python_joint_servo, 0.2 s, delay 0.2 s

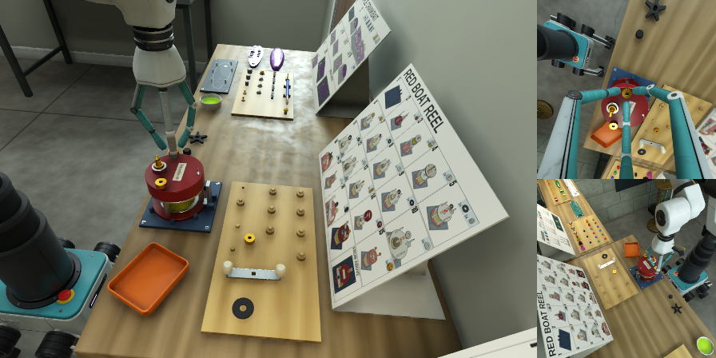R joints 141 12 -121 122 123 -56 94, 452 39 122, 0 0 -100, 99 -13 0, 26, tips 0 -19 199, 17 10 200, -17 9 199. Torso joints 260. Base. Camera 662 -470 530, -2 73 -68, 99 8 6
arm.servo_j([2.458, 0.212, -2.112, 2.129, 2.147, -0.971, 1.647])
arm.gripper.move(0.026)
arm.move_thumb(0.000, -0.019, 0.199)
arm.move_index(0.017, 0.010, 0.200)
arm.move_middle(-0.017, 0.009, 0.199)
torso.move(0.260)
base.move(0.000, 0.000, 0.000)

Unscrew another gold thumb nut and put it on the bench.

arm.servo_j([2.600, 0.081, -2.246, 2.102, 2.347, -0.820, 2.561])
arm.move_index(0.016, 0.010, 0.200)
